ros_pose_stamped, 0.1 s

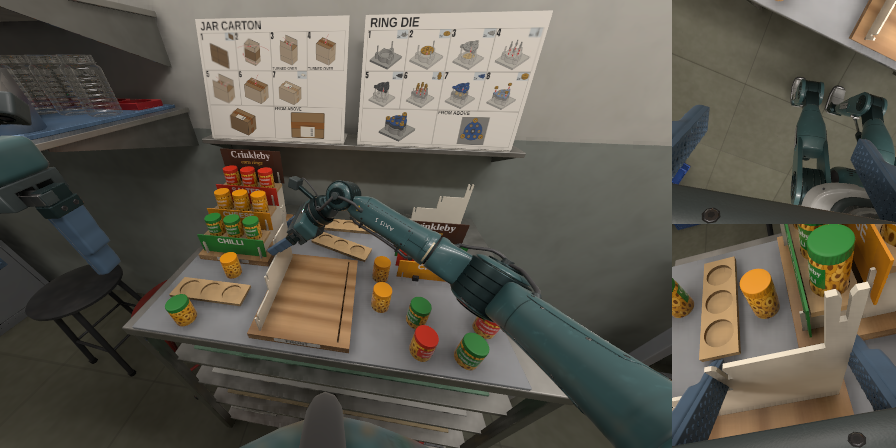R 567 119 136, 14 76 -64, 98 -18 0, 87. L 296 294 331, 0 0 -100, 0 -100 0, 110. Base. Head -2 36. Camera 117 -4 500, 81 -3 -59, -4 -100 0
right_pose: {position: {x: 0.5672, y: 0.1193, z: 0.1364}, orientation: {x: -0.696, y: -0.579, z: -0.328, w: 0.270}}
right_gripper: {position: 0.0868}
left_pose: {position: {x: 0.2956, y: 0.2936, z: 0.3313}, orientation: {x: 1.000, y: 0.000, z: 0.000, w: 0.000}}
left_gripper: {position: 0.1100}
base: {forward: 0.0000, left: 0.0000, turn_left: 0.000}
head: {pan: -0.042, tilt: 0.625}

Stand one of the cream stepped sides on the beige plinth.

right_pose: {position: {x: 0.5666, y: 0.1203, z: 0.1347}, orientation: {x: -0.697, y: -0.580, z: -0.327, w: 0.266}}
right_gripper: {position: 0.0770}
base: {forward: -0.0002, left: 0.0000, turn_left: 0.000}
